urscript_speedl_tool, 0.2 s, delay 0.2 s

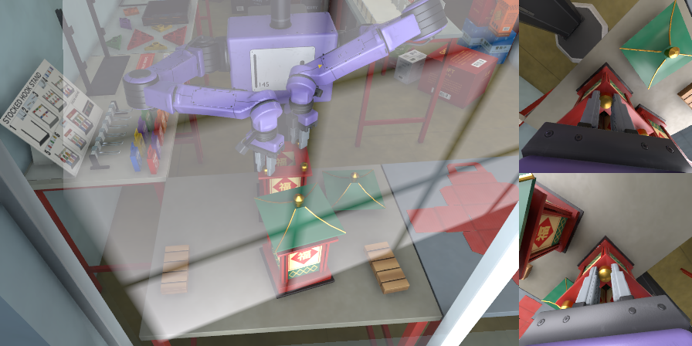R -10 762 812, 0 100 0, -85 0 53, 23. L 94 762 927, 0 100 0, 65 0 -76, 23. Base. Camera 971, -3 69 72, 100 4 0

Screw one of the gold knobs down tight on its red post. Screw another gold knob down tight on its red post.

speedl(in_tool([0.000, 0.000, 0.000, 0.00, 0.00, 2.13]), a=5) # right
rq_move(255) # right
speedl(in_tool([-0.001, -0.003, 0.001, -0.01, 0.02, 2.14]), a=5) # left
rq_move(255) # left
set_base([0.000, 0.000, 0.00])
